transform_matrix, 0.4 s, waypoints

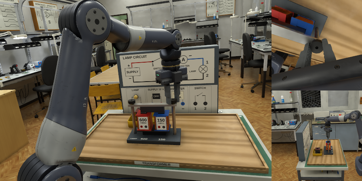R 508 -189 1035, 0 0 -100, 71 -70 0, 27. Camera -216 -352 1294, 88 38 -27, 37 -92 -10
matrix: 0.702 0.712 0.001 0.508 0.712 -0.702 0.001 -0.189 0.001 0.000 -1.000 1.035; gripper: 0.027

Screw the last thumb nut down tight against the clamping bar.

matrix: 0.707 0.707 0.000 0.508 0.707 -0.707 0.001 -0.189 0.001 -0.001 -1.000 1.036; gripper: 0.045
